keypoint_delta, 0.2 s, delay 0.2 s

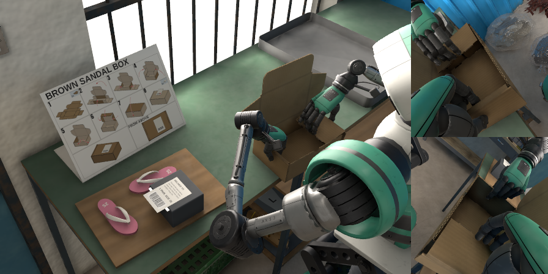R 388 972 1078, -10 99 -4, -81 -10 -57, 66, tips 15 -1 125, 21 79 125, 4 82 125, -12 76 122, -28 104 102. L 216 987 954, -1 100 0, -82 -1 -58, 0, tips 16 -43 122, 17 -61 124, 6 -46 63, -10 -43 56, -22 -41 51. Base. Camera 1867, 0 69 73, 100 -1 0

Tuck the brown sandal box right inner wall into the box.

R499502502483500482508498500t501521501i499489499m500494500r500499500l500499501 L501507500500501500500501500t503476487i503527488m500500500r500501500l500500500 B500500500
